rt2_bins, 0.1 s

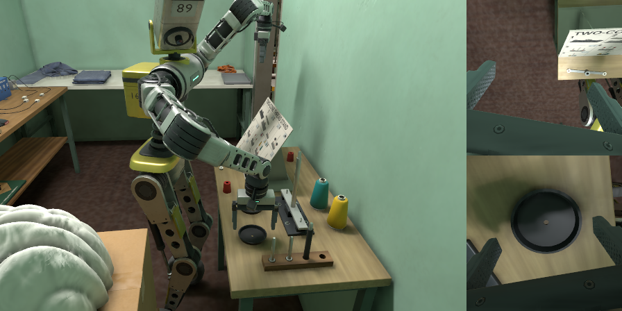R 365 -277 45, 0 0 -100, -99 -17 0, 110. L 313 463 437, 0 0 -100, 0 -100 0, 110. Base. Camera 412 -1095 689, -13 89 -44, 99 16 2

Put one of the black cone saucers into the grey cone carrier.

0 128 128 127 128 128 128 1 128 128 128 128 128 128 0 128 128 128
